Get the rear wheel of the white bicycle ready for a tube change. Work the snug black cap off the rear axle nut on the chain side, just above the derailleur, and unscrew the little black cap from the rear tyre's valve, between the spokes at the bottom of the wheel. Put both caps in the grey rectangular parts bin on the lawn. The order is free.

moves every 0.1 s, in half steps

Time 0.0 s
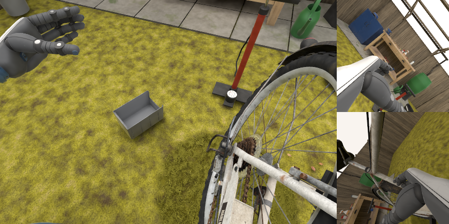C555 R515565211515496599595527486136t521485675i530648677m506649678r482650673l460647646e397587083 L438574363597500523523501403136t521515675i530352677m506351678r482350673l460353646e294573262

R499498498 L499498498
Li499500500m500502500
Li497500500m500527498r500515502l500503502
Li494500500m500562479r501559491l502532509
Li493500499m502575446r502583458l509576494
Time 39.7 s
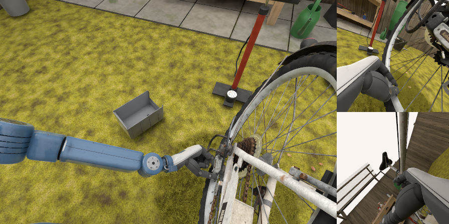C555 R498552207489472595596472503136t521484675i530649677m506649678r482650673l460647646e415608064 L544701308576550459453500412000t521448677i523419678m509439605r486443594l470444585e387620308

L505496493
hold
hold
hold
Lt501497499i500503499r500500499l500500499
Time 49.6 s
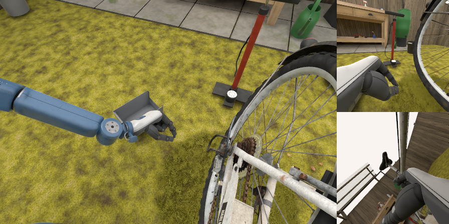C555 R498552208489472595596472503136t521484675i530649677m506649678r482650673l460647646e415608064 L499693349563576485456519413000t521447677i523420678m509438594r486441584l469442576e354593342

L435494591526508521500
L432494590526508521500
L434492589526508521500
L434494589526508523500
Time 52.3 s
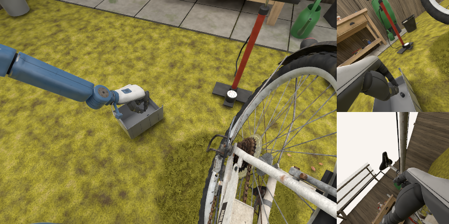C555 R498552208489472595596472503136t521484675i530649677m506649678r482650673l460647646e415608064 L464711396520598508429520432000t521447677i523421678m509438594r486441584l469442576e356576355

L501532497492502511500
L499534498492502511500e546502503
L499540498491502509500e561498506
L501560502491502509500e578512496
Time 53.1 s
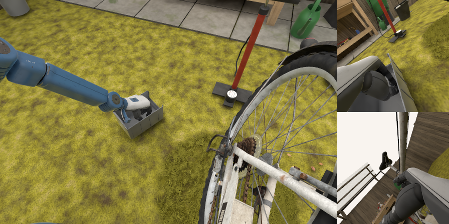C555 R498552208489472595596472503136t521484675i530649677m506649678r482650673l460647646e415608064 L464735396509600497426505432000t521447677i523421678m509438594r486441584l469442576e378586349

L497536499t500495498i501503499
L497518499
hold
hold
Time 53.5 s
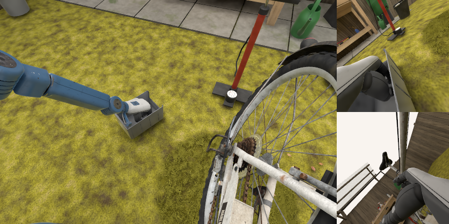C555 R498552208489472595596472503136t521484675i530649677m506649678r482650673l460647646e415608063 L464740396509600497427505432000t521447676i523420678m509438594r486441584l469442576e380592344

hold
L500496500500500500500t500496499
Lt500498499i500502499
Lt501500500i500501500
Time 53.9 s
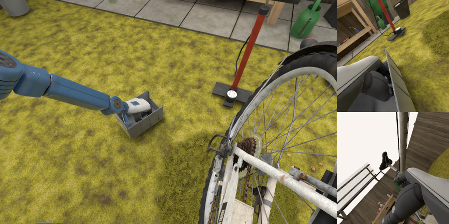C555 R498552208489472595596472503136t521484675i530649677m506649678r482650673l460647646e415608063 L464740396509600497427505432000t520447676i523420678m509438594r486441584l469442576e380592344

L499498498t500501500i500499500
Li500499500
Lt500501500i500499500
Lt500502500i500498500
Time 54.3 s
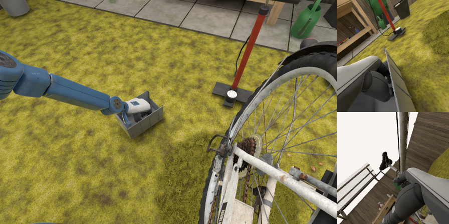C555 R498552208489472595596472503136t521484675i530649677m506649678r482650673l460647646e415608063 L464740396509600497427505432000t521448676i523419678m509438594r486441584l469442576e380592344

Lt500507500i499494500m500500501r500500501l500500501
Lt501509500i499493500m500502505r500500503l500501502
Lt501509500i499495500m500501508r500499505
Lt500507501i499498500m500500507r500499505l500500502
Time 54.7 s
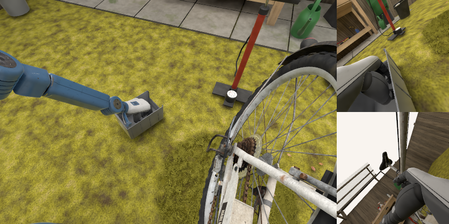C555 R498552208489472595596472503136t521484675i530649677m506649678r482650673l460647646e415608064 L464740395509600497427505432008t522455676i523412678m509439599r486441587l469443578e380592344

Lm500499505r500500503l500500502
Lt500503501m500500503r500501502l500500502
Lm500500502r500501502l501500502
Lt500501500m500500502r500501502l501500502
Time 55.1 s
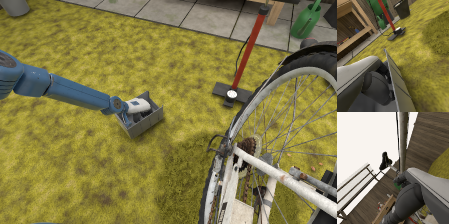C555 R498552208489472595596472503136t521484675i530649677m506649678r482650673l460647646e415608064 L464740396509600497427505432011t522458677i522412678m509439604r486441591l469443580e380592344

Lr500501502l501500502
Lt500500501l500501502
L500496500t500502501i500498500r500501502
L502484499t500504501i500496500r500501501
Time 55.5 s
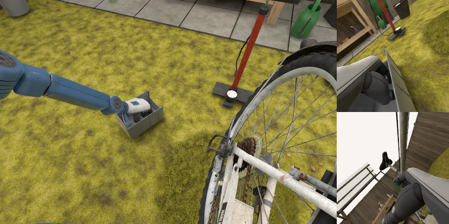C555 R498552208489472595596472503136t521484675i530649677m506649678r482650673l460647646e415608064 L464740396509600497427505432011t522457677i522411678m509439606r486442593l469443583e380592344

L502468499t499505500i499497500l501501501
L501440502t500502500i499498500
L501420502t500498499l501501501
L496404500503500496500t500501499i500496500e474406561
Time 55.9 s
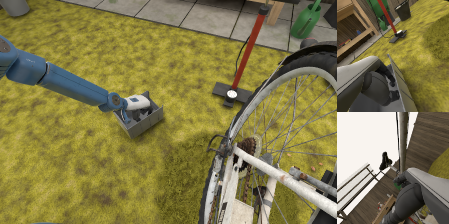C555 R498552208489472595596472503136t521484675i530649677m506649678r482650673l460647646e415608064 L464730396509600498427506432016t521461677i522409678m509438606r486443594l470444584e377581353

L494396496508500489500t500505500i500493500e454414551
L491390495515500484500t500509500i500490500e434430538
L495390494516500479500t500510500i499489500
L488392499518498478500t500509500i499491500
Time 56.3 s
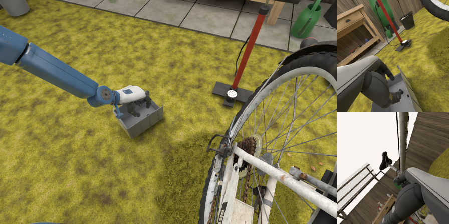C555 R498552208489472595596472503136t521484675i530649677m506649678r482650673l460647646e415608063 L463712395517598506428517432027t521467677i522400678m509438606r486443594l470445584e365566361

L478396504518498478500
L460408515514500482500i500498500
L443426520507500488500
L441446526
